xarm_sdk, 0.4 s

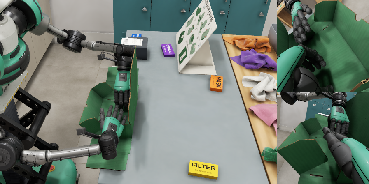R 446 -113 827, -33 50 -80, 26 87 43, 29, tips 56 104 74, 26 142 100, 5 154 102, -18 145 97, -40 123 84. L 487 63 836, 0 0 -100, -3 100 0, 45, tips 15 -17 124, 20 -76 125, 4 -78 126, -13 -78 122, -28 -81 109. Base. Camera 639 -1042 1719, -5 80 -60, 100 8 2
right.set_servo_cartesian([446.0, -113.5, 827.5, 151.8, -24.2, 176.0])
right.set_gripper_position(255)
right.move_thumb(55.8, 103.7, 74.0)
right.move_index(26.2, 141.6, 99.6)
right.move_middle(4.5, 153.6, 102.3)
right.move_ring(-17.7, 144.6, 97.3)
right.move_little(-39.8, 123.2, 84.3)
left.set_servo_cartesian([486.6, 63.4, 835.6, -179.8, -0.2, -178.4])
left.set_gripper_position(398)
left.move_thumb(15.2, -17.1, 123.9)
left.move_index(20.4, -76.3, 125.4)
left.move_middle(4.3, -77.7, 125.5)
left.move_ring(-12.6, -78.4, 121.9)
left.move_little(-27.8, -80.6, 109.4)
base.move(0.0, 0.0, 0.0)

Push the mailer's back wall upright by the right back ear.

right.set_servo_cartesian([444.5, -114.4, 814.9, 152.6, -28.2, 175.5])
right.set_gripper_position(258)
right.move_thumb(56.2, 103.6, 74.0)
right.move_index(26.4, 143.5, 96.4)
right.move_middle(4.5, 154.1, 101.9)
right.move_ring(-18.4, 144.9, 97.7)
right.move_little(-42.2, 119.9, 88.5)
left.set_servo_cartesian([462.8, 55.5, 893.4, -179.6, -0.4, -178.4])
left.set_gripper_position(414)
left.move_thumb(15.4, -15.9, 124.9)
left.move_index(20.9, -77.3, 125.4)
left.move_middle(4.3, -77.8, 125.6)
left.move_little(-27.7, -80.9, 109.2)
base.move(0.1, 0.2, 0.0)
